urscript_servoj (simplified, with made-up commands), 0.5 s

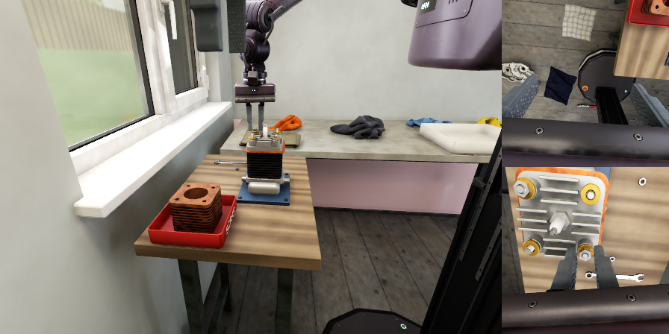R joints 109 45 -127 105 -64 7 -132, 464 -231 191, 0 0 -100, 99 17 0, 20. L joints 143 45 -129 115 -78 33 151, 434 227 399, 0 0 -100, 0 -100 0, 110. Torso joints 839. Base. Camera 369 512 383, 14 -91 -40, -99 -14 -2
right: servoj([1.8961, 0.7784, -2.2205, 1.8365, -1.1092, 0.1138, -2.3037])
right: rq_move(209)
left: servoj([2.5040, 0.7828, -2.2472, 2.0015, -1.3592, 0.5743, 2.6294])
left: rq_move(0)
set_torso([0.839])
set_base([0.000, 0.000, 0.0000])

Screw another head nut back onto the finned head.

right: servoj([1.8927, 0.7792, -2.2155, 1.8358, -1.1128, 0.1133, -2.2798])
right: rq_move(255)
set_base([0.000, 0.000, -0.0005])
